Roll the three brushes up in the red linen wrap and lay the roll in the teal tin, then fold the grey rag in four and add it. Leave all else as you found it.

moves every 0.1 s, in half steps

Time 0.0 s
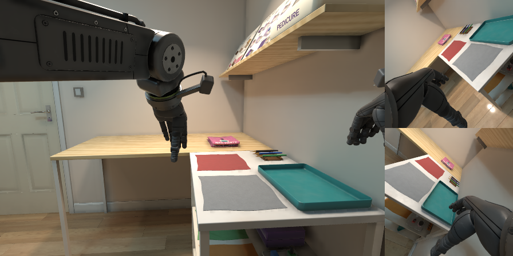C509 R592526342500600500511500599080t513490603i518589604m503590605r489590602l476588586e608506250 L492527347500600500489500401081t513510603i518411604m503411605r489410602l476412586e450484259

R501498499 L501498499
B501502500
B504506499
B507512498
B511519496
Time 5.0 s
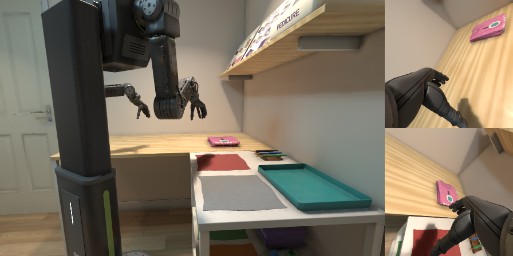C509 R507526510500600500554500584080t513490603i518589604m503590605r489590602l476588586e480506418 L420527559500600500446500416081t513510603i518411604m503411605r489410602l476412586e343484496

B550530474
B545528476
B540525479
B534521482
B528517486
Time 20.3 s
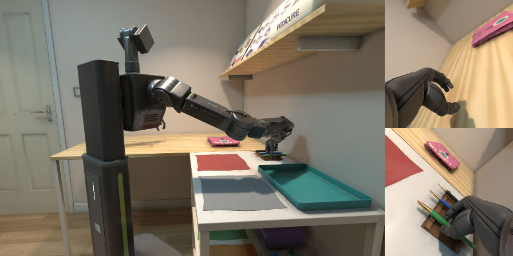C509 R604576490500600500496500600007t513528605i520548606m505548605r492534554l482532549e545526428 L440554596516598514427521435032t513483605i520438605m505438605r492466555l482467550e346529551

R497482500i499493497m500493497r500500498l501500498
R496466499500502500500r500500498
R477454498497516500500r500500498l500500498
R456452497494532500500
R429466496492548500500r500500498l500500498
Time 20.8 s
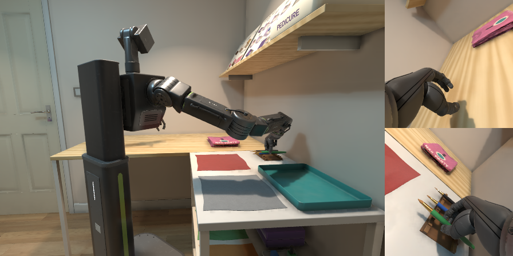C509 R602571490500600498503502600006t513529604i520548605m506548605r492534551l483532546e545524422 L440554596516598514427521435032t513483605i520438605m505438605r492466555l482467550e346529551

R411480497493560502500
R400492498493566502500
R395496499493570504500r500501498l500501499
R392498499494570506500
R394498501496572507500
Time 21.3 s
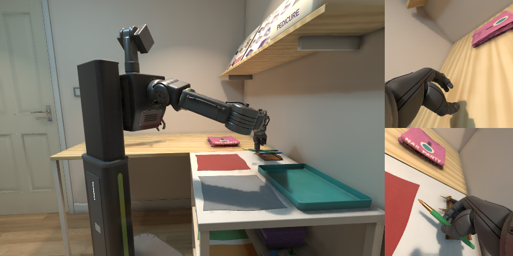C509 R583568489497600492545508589006t513529604i520548605m506548605r492534549l482533544e541516405 L440554596516598514427521435032t513483605i520438605m505438605r492466555l482467550e346529551

R395498499496572507500
R397498498495574509500r499501499l500501499
R398500496495574509500e497518506
R402502495495572509500e502520516
R416502495496564507500e507512521
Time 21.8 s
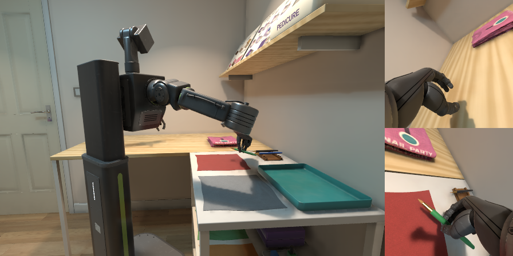C509 R563569488488599492581514557006t513529604i520548605m506548605r491535548l482534543e540517403 L440554596516598514427521435032t513483605i520438605m505438605r492466555l482467550e346529551

R429504499497552506500e519490527
R441504501497542506500e530460532
R448504500497538506500e539434537
R452506495497536506500e539422540
R452508492499536507500e536420546
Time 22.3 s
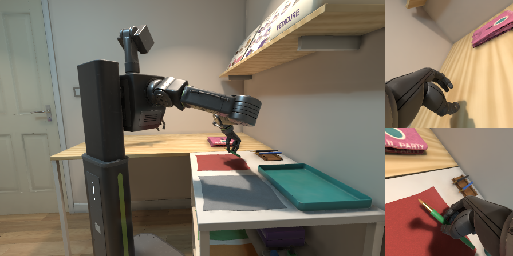C509 R550570489483598495594518529006t513529604i520548605m506548605r491535548l482534543e546509409 L440554596516598514427521435032t513483605i520438605m505438605r492466555l482467550e346530552

R452508490499536507500e532422550
R453510488497538506500e529428559
R459522488497536503500e524450559
R464538488497532503500e518474553
R474544492499522501500e512496539
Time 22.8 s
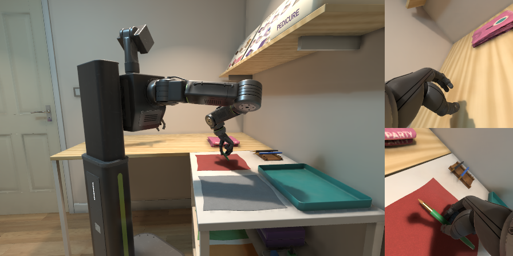C509 R541573487479598499597522506006t513529604i520548605m506548605r491535548l482534543e551498420 L440554596516598514427521435032t513483605i520438605m505438605r492466555l482467550e346530552

R486542495
R493532496
hold
hold
L499500499
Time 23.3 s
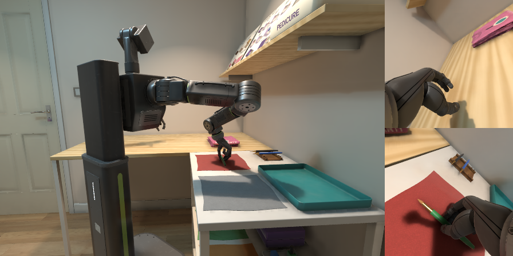C509 R539579487478598500598522501006t513529604i520547605m506548605r491535548l482534543e552499423 L440554596516598514427521435032t513483605i520438605m505438605r492466555l482467550e346529551

hold
hold
R499492499t501513496m499494497r500501500l500501500
R500478500t501507498i499499500m500499499r500500501l500500501
R510458501500492500500t500498500i500506501m500506500r500499503l500499502
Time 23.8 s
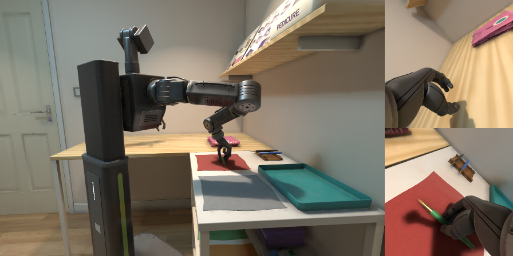C509 R539577487478598500598522501007t513529604i520548605m505549605r491535548l482535544e552499423 L440554596516598514427521435032t513483605i520438605m505438605r492466555l482467550e346530551

R526444505500480497500t500493500i500509500m500508500r500498506l500499504
R551448510501462496500t500492500i500508500m500508500r500499504l500499503
R574462516501446493500t500494500m500505500
R591476518503434491500t500498500i500502500m500502500r500500502l500500501
R599482521504428490500l501500501
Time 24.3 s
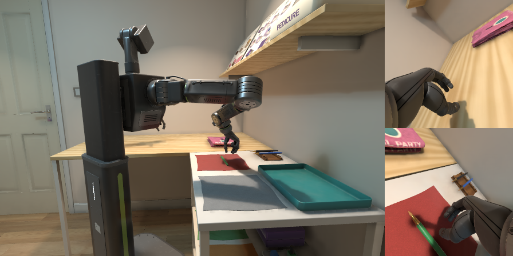C509 R551569490482598494593519530023t513522604i520557605m505557605r491534553l481534547e550495416 L440554596516598514427521435032t513483605i520438605m505438605r492466555l482467550e346530551

R602484521505426489500l501500501
R602486521505426489500r500500502l500500501
R604486519507426490500l500500501
R604486519508424491500l500500501e500490497
R604488519510424493500e504490510
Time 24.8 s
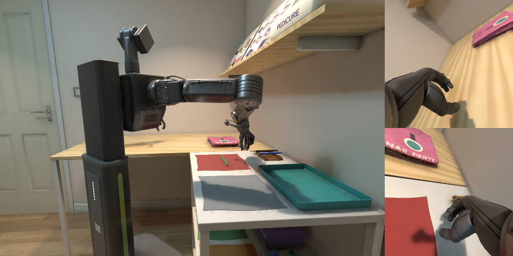C509 R572567494491599490567513573023t513522604i520557605m505557605r491534556l482533549e548494411 L440554596516598514427521435032t513483605i520438605m505438605r492466555l482467550e346529551

R604490519511426491500e510492524
R605496521513426493500l501500501e515498539
R606498519513428493500
R608502521513428493500
R604506519514428494500l500499500
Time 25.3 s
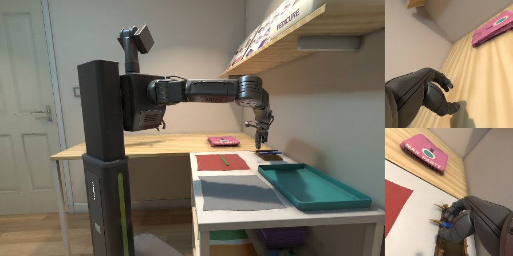C509 R593567498498600494524507597023t513522604i520557605m505557605r491534556l482533550e551494419 L440554596516598514427521435032t513483605i520438605m505438605r492466555l482467550e346529551

R587508520513436496500
R565508516513450496500
R540504511508468497500
hold
hold
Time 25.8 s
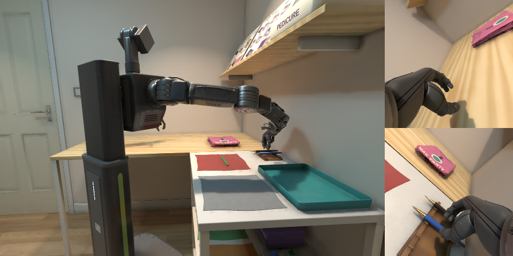C509 R604569501500600499497501600023t513522604i520557605m505557605r491534556l482532550e553501433 L440554596516598514427521435032t513483605i520438605m505438605r492466555l482467550e346529551

R500498500501498499500
hold
hold
R497510500
R494520500
R494528500
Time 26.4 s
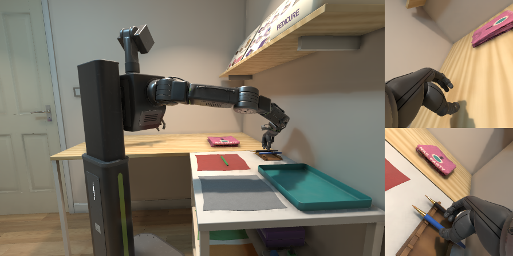C509 R604570501500600500497500600023t513522604i520557605m505557605r491534556l482532550e553502433 L440554596516598514427521435032t513483605i520438605m505438605r492466555l482467550e346529551

R494532500
R497530500
R497526500
R497516500
hold
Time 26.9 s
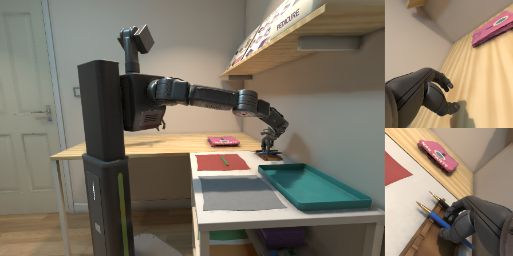C509 R603576501500600500497500600023t513522604i520557605m505557605r491534556l482532550e552505435 L440554596516598514427521435032t513483605i520438605m505438605r492466555l482467550e346529551

R499502499
hold
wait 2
Rt500505500i500495500m500495500
hold
Ri500495500m500495500
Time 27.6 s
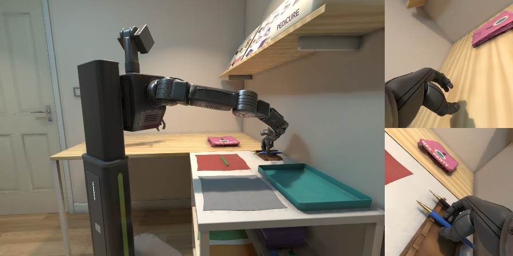C509 R603576501500600500497500600016t513525604i520554606m505554605r491534556l482532550e552506435 L440554596516598514427521435032t513483605i520438605m505438605r492466555l482467550e346529551

Rt500504500i500494500m500495500
Rt500504500i500494500m500495500
Rt500504500i500494500m500495500
Rt500499500i500497500
Rt500505498i499497498m500498498r500500499
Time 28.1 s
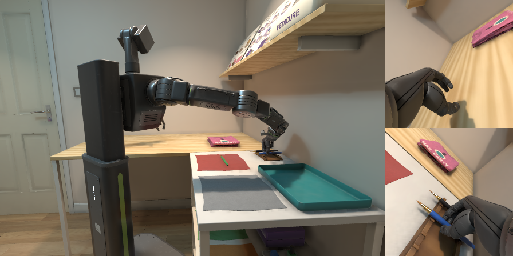C509 R603576501500600500497500600009t513527605i521548606m505548606r491534556l482532550e552506435 L440554596516598514427521435032t513483605i520438605m505438605r492466555l482467550e346529551

Rt501511496i498495497m500496497r500500498l500501498
Rt501516494i498495497m499496497r500500497l501500498
R499490499t502515495m499495498
R499474499t501513496i499494498r500500498l501501498
R490458496499508499500r500500498l501500498e505464477
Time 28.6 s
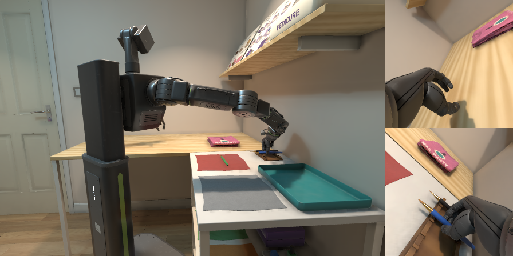C509 R603575501500600500497500600006t513529604i519548605m505549605r492533553l483533547e552505435 L440554596516598514427521435032t513483605i520438605m505438605r492466555l482467550e346529551

R472452492497522500500r500500498e502450449
R449458487494540500500r500500498l500500498
R429474482493554502500
R416486480492564503500r500500498l500500498
R409494482493568504500
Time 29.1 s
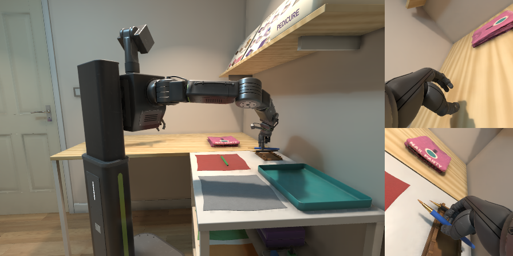C509 R594569498500600495523505597006t513529604i520548605m505549605r492533550l482533545e552495422 L440554596516598514427521435032t513483605i520438605m505438605r492466555l482467550e346529551

R406498482494572506500e486484445
R409498482494572506500r500501498l500501499
R412498482494574506500
R415496482494574506500
R416496480494574506500
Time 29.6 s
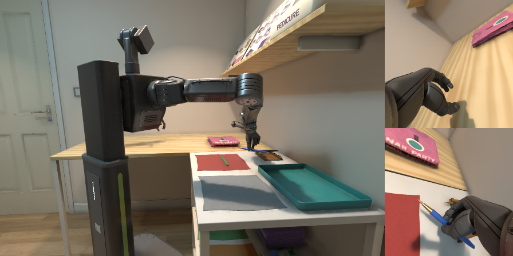C509 R576569494492599491565512575006t513529604i520548605m505549605r492534548l482534543e549493413 L440554596516598514427521435032t513483605i520438605m505438605r492466555l482467550e346530552

R416498480494574506500
R416502478494574506500
R416506478496574507500
R415510476497574509500
R412514476496574510500
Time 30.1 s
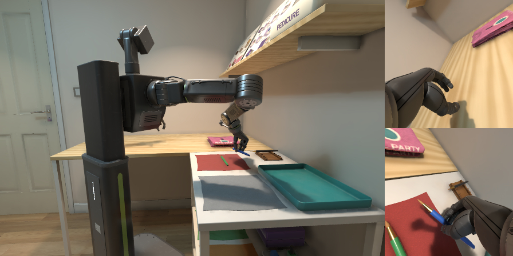C509 R559569490484599494592517534006t513529604i520548605m505549605r492534548l482534543e549494414 L440554596516598514427521435032t513483605i520438605m505438605r492466555l482467550e346530552

R420524479496566510500e514502541
R437540481497552509500
R457548487499536507500
R476548491
R489536495
